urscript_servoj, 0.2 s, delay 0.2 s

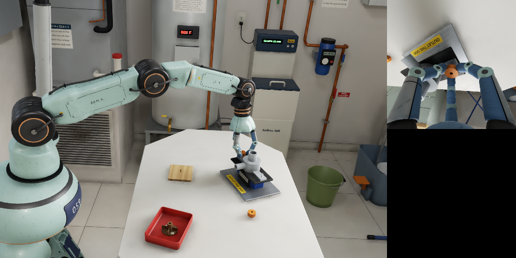R joints -24 62 39 -13 71 -29, 652 253 93, 10 -14 -99, 55 83 -6, 21, tips 0 -19 146, 17 9 145, -16 9 147. Torso joints 302. Base. Camera 475 -980 807, -1 89 -45, 100 4 5
servoj([-0.4250, 1.0888, 0.6875, -0.2219, 1.2385, -0.5011])
rq_move(216)
set_thumb([0.000, -0.019, 0.146])
set_index([0.017, 0.009, 0.145])
set_middle([-0.016, 0.009, 0.147])
set_torso([0.302])
set_base([0.000, 0.000, 0.0000])

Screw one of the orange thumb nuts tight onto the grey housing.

servoj([-0.4257, 1.0847, 0.6940, -0.2212, 1.2342, 0.3825])
rq_move(244)
set_thumb([0.000, -0.008, 0.142])
set_index([0.005, 0.003, 0.139])
set_middle([-0.002, 0.003, 0.139])
set_base([0.000, 0.000, 0.0002])
